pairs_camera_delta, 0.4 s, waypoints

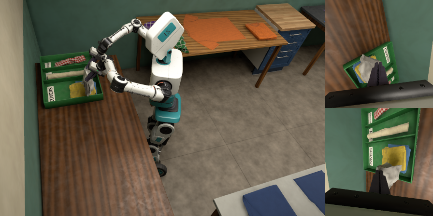R -572 -311 1962, -67 62 42, 71 36 60, 2. L -551 -211 1874, -70 43 56, -71 -36 -61, 3. Base. Camera 1606, 12 -66 -74

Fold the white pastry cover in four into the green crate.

R: position x=-64 y=-12 z=+11 rotation rx=+0.1 ry=-6.1 rz=+0.8 grip=-2 | L: position x=-53 y=-14 z=+13 rotation rx=+0.1 ry=-6.7 rz=+0.1 grip=-3 | base forward=+0 left=+0 turn_left=+0.0
